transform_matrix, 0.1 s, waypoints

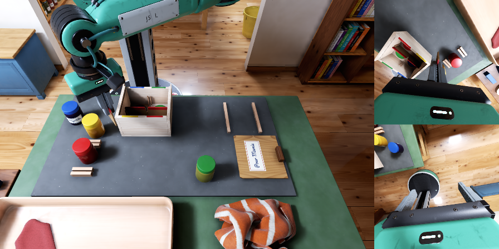R 405 -305 360, 0 0 -100, 0 -100 0, 110. L 677 105 206, 1 0 -100, 62 -78 0, 2. Camera 1045 309 624, -61 0 -79, -2 100 1
right matrix: 1.000 0.000 -0.003 0.405 0.000 -1.000 0.001 -0.305 -0.003 -0.001 -1.000 0.360; gripper: 0.110
left matrix: 0.782 0.624 0.007 0.677 0.624 -0.782 -0.001 0.105 0.005 0.005 -1.000 0.206; gripper: 0.002

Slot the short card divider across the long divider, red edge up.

right matrix: 1.000 0.000 -0.002 0.405 0.000 -1.000 0.000 -0.306 -0.002 0.000 -1.000 0.360
left matrix: 0.933 0.360 -0.007 0.631 0.360 -0.933 -0.004 0.140 -0.008 0.001 -1.000 0.201; gripper: 0.000
